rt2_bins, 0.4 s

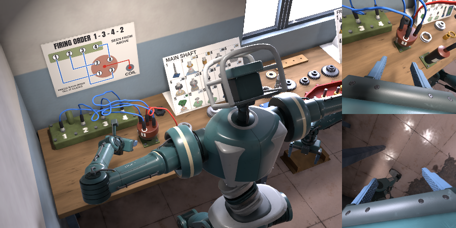R 137 -431 695, 0 0 -100, -70 -71 0, 110. L 357 340 926, 57 -45 -68, -61 -79 2, 60. Base. Camera -785 543 2211, 67 -24 -70, -37 -93 -3

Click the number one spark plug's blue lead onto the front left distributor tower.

1 128 128 128 128 128 128 0 128 128 128 128 128 128 117 128 128 128
